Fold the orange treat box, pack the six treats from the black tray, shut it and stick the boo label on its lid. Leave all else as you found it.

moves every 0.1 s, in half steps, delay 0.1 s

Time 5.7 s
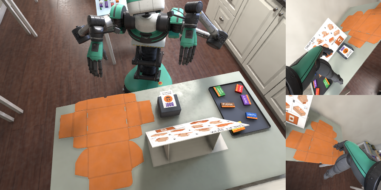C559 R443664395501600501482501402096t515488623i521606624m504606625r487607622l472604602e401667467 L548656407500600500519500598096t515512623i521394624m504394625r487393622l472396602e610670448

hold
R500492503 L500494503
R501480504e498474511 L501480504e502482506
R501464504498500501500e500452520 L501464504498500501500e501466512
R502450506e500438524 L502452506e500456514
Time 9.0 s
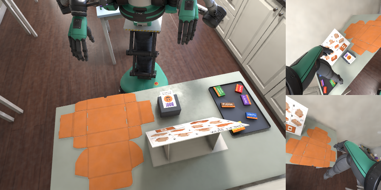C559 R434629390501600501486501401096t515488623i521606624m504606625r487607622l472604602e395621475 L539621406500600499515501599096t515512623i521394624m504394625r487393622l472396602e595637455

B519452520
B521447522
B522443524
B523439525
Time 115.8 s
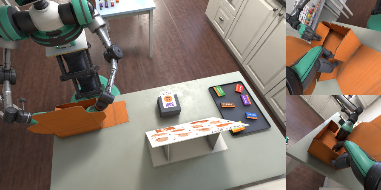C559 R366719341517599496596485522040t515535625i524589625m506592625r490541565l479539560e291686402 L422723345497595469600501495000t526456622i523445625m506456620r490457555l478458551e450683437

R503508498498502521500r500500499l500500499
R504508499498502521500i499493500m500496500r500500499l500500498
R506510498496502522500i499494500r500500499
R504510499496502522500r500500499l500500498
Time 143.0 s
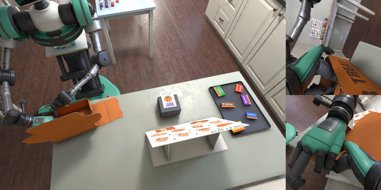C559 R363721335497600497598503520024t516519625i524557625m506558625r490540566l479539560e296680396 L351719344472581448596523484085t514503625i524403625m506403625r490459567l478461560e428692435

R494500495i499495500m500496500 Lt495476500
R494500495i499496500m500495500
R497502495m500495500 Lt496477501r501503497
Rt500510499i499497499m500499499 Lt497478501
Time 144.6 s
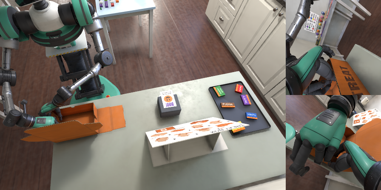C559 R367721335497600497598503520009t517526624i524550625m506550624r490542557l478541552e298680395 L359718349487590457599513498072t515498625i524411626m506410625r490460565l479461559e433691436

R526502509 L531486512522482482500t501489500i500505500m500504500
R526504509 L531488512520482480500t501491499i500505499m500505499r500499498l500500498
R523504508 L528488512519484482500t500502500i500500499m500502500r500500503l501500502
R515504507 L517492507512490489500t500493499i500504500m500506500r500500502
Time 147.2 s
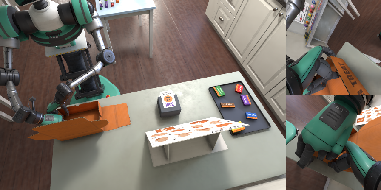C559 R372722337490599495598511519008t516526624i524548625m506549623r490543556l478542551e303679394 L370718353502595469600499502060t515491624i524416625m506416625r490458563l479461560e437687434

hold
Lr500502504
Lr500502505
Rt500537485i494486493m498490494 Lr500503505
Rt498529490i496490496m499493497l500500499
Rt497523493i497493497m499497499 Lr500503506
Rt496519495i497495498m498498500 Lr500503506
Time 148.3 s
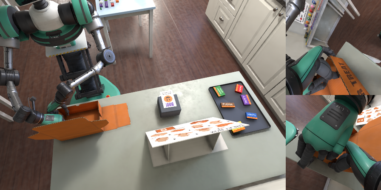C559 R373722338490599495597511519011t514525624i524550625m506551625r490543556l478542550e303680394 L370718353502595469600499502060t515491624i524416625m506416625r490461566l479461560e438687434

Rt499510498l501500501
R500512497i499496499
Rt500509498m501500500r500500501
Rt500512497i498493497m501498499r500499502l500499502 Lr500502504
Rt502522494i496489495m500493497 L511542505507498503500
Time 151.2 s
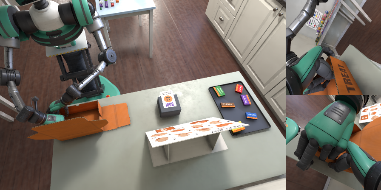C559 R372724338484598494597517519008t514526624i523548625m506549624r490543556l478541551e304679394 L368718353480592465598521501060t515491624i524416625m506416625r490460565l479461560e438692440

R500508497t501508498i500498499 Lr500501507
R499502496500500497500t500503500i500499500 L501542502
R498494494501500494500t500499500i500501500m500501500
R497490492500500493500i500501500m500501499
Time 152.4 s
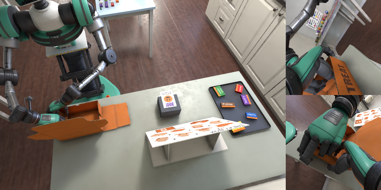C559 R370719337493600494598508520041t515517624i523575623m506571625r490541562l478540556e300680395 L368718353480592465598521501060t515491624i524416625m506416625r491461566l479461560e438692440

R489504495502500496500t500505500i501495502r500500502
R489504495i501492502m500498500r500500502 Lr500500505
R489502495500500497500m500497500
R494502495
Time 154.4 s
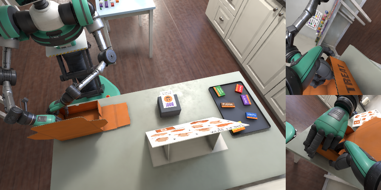C559 R367719336497600494598504520023t515534624i524572626m506572626r490540565l479539559e297680396 L368718353480592465598521501060t515491624i524416625m506416625r490460565l479461560e438692439

R494526495t500503500
R492532496504502502500t500503500 Lr500501504
R491536494t500503500
R489540495t499503500 Lr501501504
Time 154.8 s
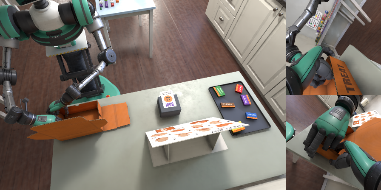C559 R367720336498600493598503520019t516537624i524571626m506571625r490541564l479539559e297681396 L368718353481592465598521501060t515491624i524416625m506416625r490460566l479461560e438692439

R487544495t499503500
R487544495t500503500
Rt500503500 Lr500502503
Rt500502499i500497499m500499500
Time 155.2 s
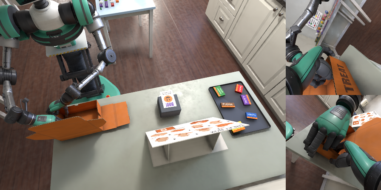C559 R366720335499600491598503520015t515541624i524571626m506571625r490541562l479539559e297681396 L367718353481592465598521501060t515491624i524416625m506416625r491459567l479461560e438692439

Rt501512495i499491498m500493498r500500502l500500499 Lr500503502
Rt503523488i498486496m499487496r500500499l501500497
Rt504529484i498482495m499484494r500501498 Lr499503501
Rt504527484r500501498l501501497 Lt500497500i500503500m500503500r499502500
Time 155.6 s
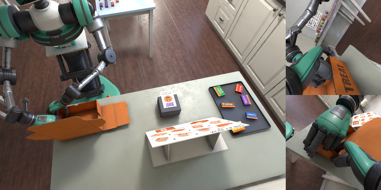C559 R367720335499600491598503520007t515546622i523568625m506568624r490542560l479539557e297681396 L367718353481592465598521501060t515491624i524416625m506416625r491460567l479461560e437692439

R490534497i498483495r500501498 Lt500495500i500505500m500505500r500500499
R493528497r500500498l500501498 Lt500495500i500505500m500505500r500500499
R496522498l500500498 L506540501t500495500i500505500m500505500
R496518498l500500498 Lt500496500i500505500m500505500
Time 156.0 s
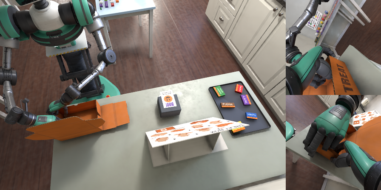C559 R367721335498600493598504520006t515546622i523567625m506567624r490544558l479540554e297681396 L367719353481592466598521501051t515487624i524421625m506421625r490458565l479461560e437692439

R497512500 Lt500496500i500505500m500505500
R499508498r500499498l500501498 Lt500496500i500505500m500505500
R499506498 Lt500496500i500505500m500505500
Lt500496500i500505500m500505500
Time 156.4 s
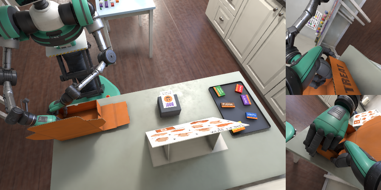C559 R367720335497600494598505520006t515546622i523567625m506567624r490544557l478541552e298681396 L367719353481592466598521501040t515482624i524427625m506427625r490459564l479461560e438692439

R499508498503502500500 Lt500496500i500505500m500505500
Lt501496500i500505500m500505500
Lt501496500i500505500m500505500
Lt500496500i500505500m500505500
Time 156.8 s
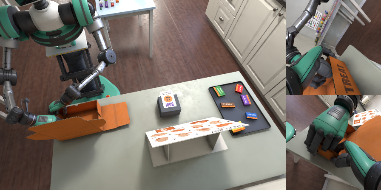C559 R367720336496600494598505519006t515545622i523566625m506566624r490543556l478541551e298681396 L367719353481592465598521501029t515478624i524433625m506433625r490459563l479461560e438692439

Lt500496500i500505500m500505500
L504538502t500496500i500505500m500505500
Lt500495500i500505500m500505500
Lt500495500i500503500m500505500
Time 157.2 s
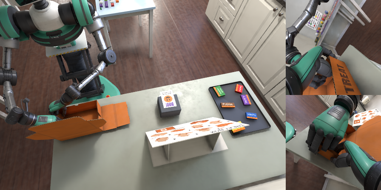C559 R367720336496600494598505519006t515545622i523566625m506566624r490543556l478541551e298681396 L367719353481592465598521501019t515473624i524439626m506439626r490459563l479461560e438692439

L504536502t500495500i500500499m500506500
Lt500495500m500500499
Lt500495500
Lt501495500i500499500
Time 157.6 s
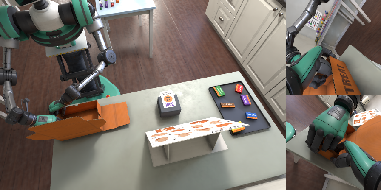C559 R367720336496600494598505519006t515545622i523566625m506566624r490543556l478541551e298681396 L367719353480592466598521501013t514467624i524439625m506441626r490459563l479461560e438692439

Lt501495500
Lt501494498i499502500m500503499
Lt503481493i498509498m500510496r500501500l500500498
Lt504469485i497515494m499515492r500500498
Lt505467483i498516493m499516491r500499498l501500497
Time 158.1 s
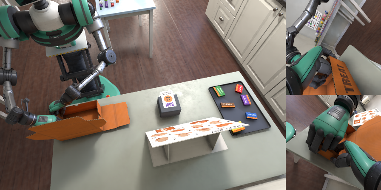C559 R367720336496600494598505520004t515546622i523564625m506565623r490544556l478541551e298681396 L367719353481592466598521501005t515462623i523440625m507442625r490458562l478461559e438692439

Li498515494m499516492r500499498
R496508498t504525486i499489496m500492496l500501499 Lt504472486i498513495m499514493r500499498l501499498
R493514497t504520490i500492497m500495498 L503534505t503478490i498510496m497511495l501499498
R493520497t503516493i500494498m500497499 L505536504t502482492i499508497m496509496l500500498
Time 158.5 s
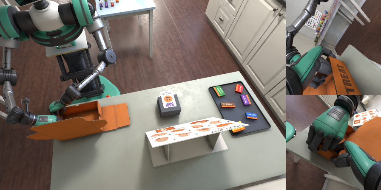C559 R367720336496600494598505520004t515546622i523564624m506565623r490544557l478541551e298681396 L367719353481592466598520501004t515460623i523441624m509443624r490455559l479460556e438692439

R493526497t502513494i500495498m500498499 Lt502485494i500507498m498508497r500501499l500500498
R493532497t502511495i499496499m500499499 L505538504t502487495i500506498l500500498
R490538497t501509496 Lt502488496m500507497l500499498
R490542497t501509497i500497500m500499500 L505538504t502489497i499505499l500499498
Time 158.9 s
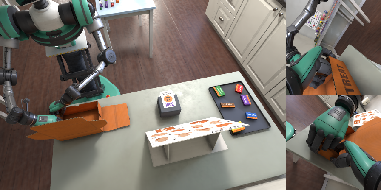C559 R367721335497600493598504520006t515545622i523565624m506565623r490544556l478542551e298681396 L367719353481592466598520501004t515461623i524440625m506442625r490455559l479460554e437692439

R488542497t501508497 Lt502490497m500506498r500501499
Rm500500501 Lt502491497l500499499
Rt501508497i500498499 L507538503i499505498l500499499
hold
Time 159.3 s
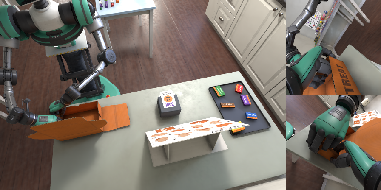C559 R368721335498600492598504520007t515543623i524564625m506565624r490544556l478542550e298681396 L367720353481592467598520501005t514461623i523440625m506442625r490454559l478459552e437692439

Lt502492497
Ri499499500 Li500504499m499506498
Rt500506498 Lt501494498i500503499m500504498
Rt500502499i500499500r500500501 Lt500498500i500501500m500501500r500501500
R489540498t500499500i501500500m500501500 Lt500501500i500499500m500499500r500500501
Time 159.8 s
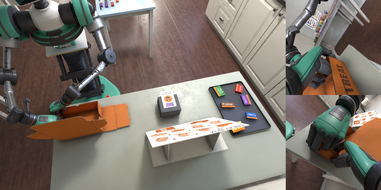C559 R368721335498600492598504520007t515543623i523565625m506565624r490544556l478542550e298681396 L367720353481592467598520501006t514461623i524439625m506441625r490454559l478458551e437692439

Rt500499500i501501500m500502500 Lt500501500m500499500r500500501
Rt500498500i500502500m500503500 Lt500502500i500498500m500498500r499500500
Rt500498500i500503500m500503500 Lt501503500i500498500m500498500r500500499
Rt500492500i500507500m500506500r500499502l500499501 Lt501508501i500494500m500493500r500501501l500501501
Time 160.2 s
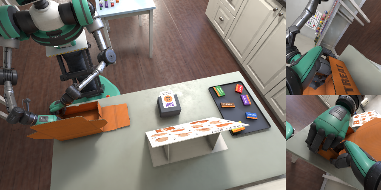C559 R368721335498600492598504520012t515540623i524566625m506568624r490544555l478542550e298681396 L368720353481592466598521501010t513463623i524437625m506439626r489454559l478458551e437692439

Rt500483501i500510501m500508501r500499504l500499503 Lt502517501i500489500m500489500r500502502l500500503
Rt500484501i500507501m500506501r500498507l501498506 Lt503519501i500491500r500505506l500501503
Rt500489501i500503501m500502501r500497511l501499504 Lt503516500i500496500l501503504
Rt500495500i500499500m500499500r500497510 Lt503511500r500506508l501502505
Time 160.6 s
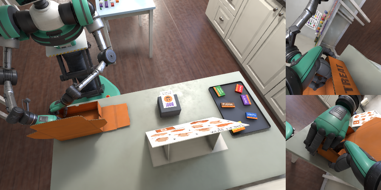C559 R367721335498600491598503520035t515525624i524575625m506575625r490543557l478540554e298681396 L368719353481592466598521501036t514479624i524427625m506429626r490456561l478459554e438692439

R490540497i500497500m500497500r500498513l501500502 Lt503506500r500504508l500500503
Rr500500513 Lt503503500r500503508l500499503
Rt500499500r500501513 Lt503500500l500500502
Rr500502512l500500502 Lt503498500r500501507
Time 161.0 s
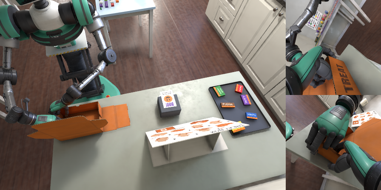C559 R367721335499600491598503519036t515522624i524572626m506572625r490538565l479540557e297682397 L368719353480592465598521501043t515486624i524428625m506428626r490462565l478460559e438692440

R496544498r500503510 Lt503497500r500500506
R498544497 L500538500t503496500
Rr499503509l501499501 Lt503496501r500499506
R500544497r499503509 Lt503496501
Rr499504509 Lt502496501r499498506
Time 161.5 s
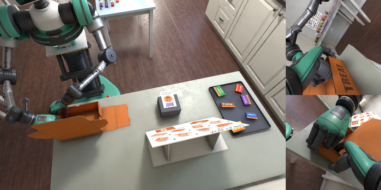C559 R367720336500600491598502519036t515522624i524572626m506572625r490538567l479539559e296682397 L368719353480592466598521501039t515482624i524428625m506428626r491462566l478461559e438692440

Rr499505507 Lr499498506
Lt503496500r499498506
Rr500504508 Lt503496500
R500542497t500498500i500502500m500502500r500504508 L497536500t503499500i500498500m500498499
R500532497 L496528501r500498505
R503522498t500498500r499504507 L494516499m500498500
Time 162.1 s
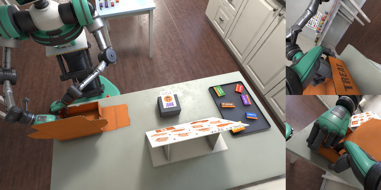C559 R367720336500600491598502519036t515521624i524573626m506572625r490539566l479539559e296682397 L369719353480592466598521501036t515479624i524427625m506427626r490461566l478461560e438692440

R505512497r499504507 L493506500t503500500
R506502498r499503505 L492494499
R506494501r499503505 L493486500t502501500
R505486504 L496480501
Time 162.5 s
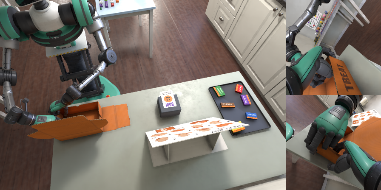C559 R367720335497600494598504519040t515520624i524574626m506574625r490542571l479539559e297681396 L368718353481593468598520501039t517479624i524426625m506425625r490459570l478461560e438692439

R502488503r500501501 L500484500t499501500r500500499
Rr501498497 L500494500t498501500r500500498
Rr501497495
Lt498501500r500500498
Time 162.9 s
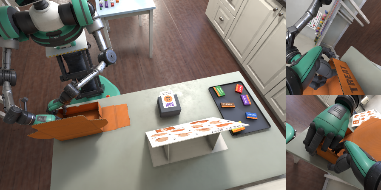C559 R367718335496600495598505519040t515520624i524574626m506574625r490543572l479539559e298680395 L368715353482593468598520502040t516480624i524426625m506425625r490459569l478461560e438691438

Rr500499497 Lt499500500r500500498
Rr500500498
Rr500500498 Lr500501498
R501502504
Rr500499499
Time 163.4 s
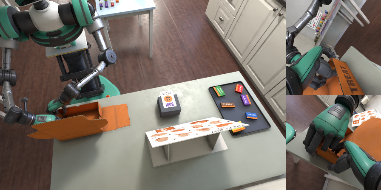C559 R367718335496600495598505519040t515520624i524574626m506574625r490541567l479539559e298680395 L368715353482593468598520502040t515481624i524426625m506425625r490459567l478461560e438691438

hold
hold
R502492496 L501460509
R504480495 L507424517t500497500i500502500m500503500
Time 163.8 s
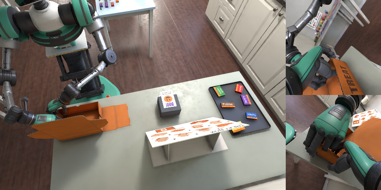C559 R367718336496600495598505519040t515520624i524574626m506574625r490540567l479539559e298680395 L368715354482593469598520502040t515481624i524426625m506425625r490460566l478461560e438691438

R503458498 L538428515503494505500t500495500i500504500m500505500
R501440504500502500500t500503500i500497500m500498500 L570454509509488509500t500495500i500504500m500505500
R502440513502512499500t500505500i500494500m500496500e482486496 L600474505511484512500t500496500i500504500m500505500
R503456522503524498500m500496500 L617486502512482513500t500497499i500501500m500502499
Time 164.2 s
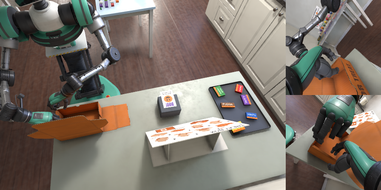C559 R368706336496600496599504515035t515522624i524571626m506572625r490540567l479539559e297677393 L382700357479593471596525510030t515475624i524430625m506431625r490460566l478461560e448689442

R506474533504540495500t500504500i500496500m500496500 L623490500510482515500t501485496i499507498m500507497r500500498l501500498
R507488541507554493500t500504499i500497499m500498499r500500499 L623492500510482515500t499496500i500504500m500503500r500500499l501500500
R517494544507560493500t501516496i499491498m500493498r500500497l500501498 L621498504510480515500t499499501m500503501r500500501
R528498546504562495500t500503500i500498500m500496500r500500499l500501500 L622504506510480515500t499502502i501501501m500502502r500500501l500500501
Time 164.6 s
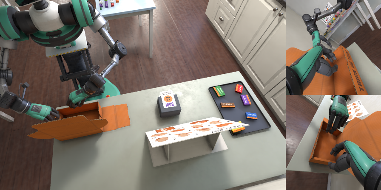C559 R370702343499600500599501484026t515527624i524567625m506569624r490540566l479539559e291680397 L405699357473593474591534524017t515467623i523435625m506436624r490460565l479461559e456689449

R541500544503560498500t501508498i499495499m500496499r500500499 L623512510508480514500t500501500i500499500m500501500
R550504543503560498500t499494502i500503501m500501501r500500501l500500502 L623520513505480514500t501489497i499505499m500505498r500500498l500500499
R557506543502560499500t500505499i500497499m500497499l500499500 L622524516503480515500t500499500i500502500m500501500r500500499l500500501
R560506543500560500500t501515495i499492498m500492498r500501498l500500497 L620526517503480515500t500496499m500502499l501500500
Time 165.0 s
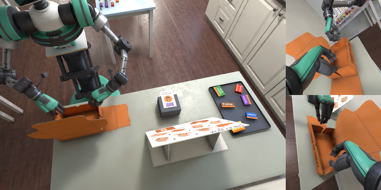C559 R379703353500600501581500442017t515532623i523563625m506565624r490540565l479539559e290686403 L432702360466590473582542539012t515465623i523437625m506439624r490460565l479461559e463688459

R560506543500560500500t500496501i500502501m500501501r500500501l501500500 L619526516503480515500t501489497i500505499m499506498r500499498l500500498
R560506543500562500500l500500501 L618528514502480516500t500503501i500501500m500499500r500500501l501500500
R560506543500562500500 L612542516495482521500l500500501
R557506538500556500500e575498495 L603556517487482527500
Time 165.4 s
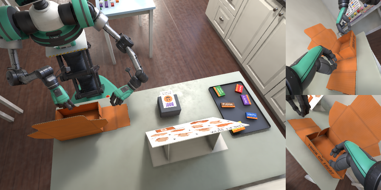C559 R393704363501600500541500409020t515530624i523565626m506565625r490540566l479539559e309693405 L460709364457584466567555551010t515464623i523439625m506439624r490460566l479461559e466688466

R535504524500534500500e543490489 L585566516481484528500m500498501
R510502507498512501500e515494494 L571568513478486528500t500502500
R500502500500502500500e503498498 L551560510479488522500
L523532505488494511500
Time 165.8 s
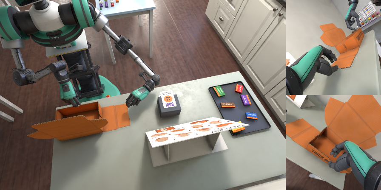C559 R398705367501600499527499404022t515528624i523565626m506565625r490540566l478539559e314691404 L475721367446568451549573548015t515468624i524438625m506438625r490460566l479461560e464689463

L504510502
L500500500502500499500
hold
hold
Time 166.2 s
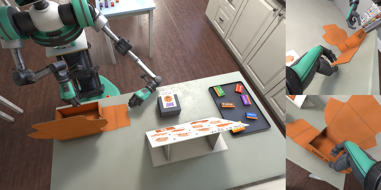C559 R398705367501600499527499404022t515528624i523565626m506565625r490540566l478539559e314691404 L477723368445565448546576546016t515469624i524438625m506437625r490460566l479461560e464688459

R498526497t500503500i500497500m500497500e489498498 L501496504499498498500
R498552494t501509498i500495499m500496499r500500499l501500499e480504502 L503490510500496497500
R497562492t500502500i500498499m500499500r500501500l501500500 L502488513
R498556494498498501500t500507498i500495499m500497499r500500499 L501490512500498497500
